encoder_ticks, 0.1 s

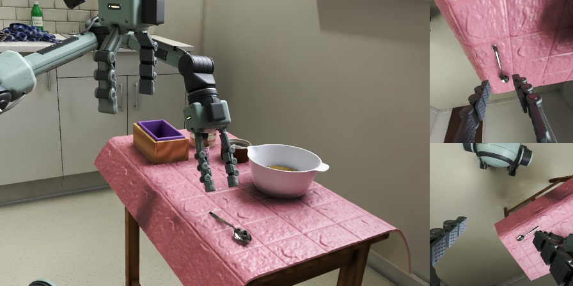R joints 134 4 -100 72 -47 98 -112, 474 85 288, 0 0 -100, 0 100 0, 116. L joints -42 113 43 106 114 -55 -15, 579 288 92, 36 -35 -86, 69 73 0, 44. Torso joints 234. Camera 736 -458 444, -21 92 -34, 97 25 7
3570,2093,915,2871,1517,3163,771,116,1568,3335,2541,3256,3340,1426,1876,44,234

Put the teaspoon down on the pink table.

3570,2093,915,2871,1517,3162,771,116,1611,3322,2550,3251,3360,1370,1871,44,234
